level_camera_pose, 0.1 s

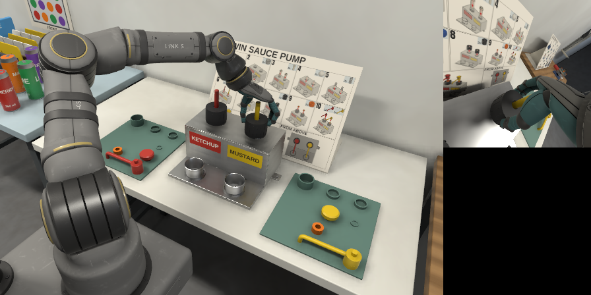R 102 458 728, -1 100 1, 100 1 -10, 52, tips 12 6 105, 20 71 105, 6 70 105. Base. Camera 616, 1 60 80, 100 -2 0
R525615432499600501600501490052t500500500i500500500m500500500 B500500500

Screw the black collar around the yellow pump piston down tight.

R525615432500600501582500443036t502514499i499491499m500491498
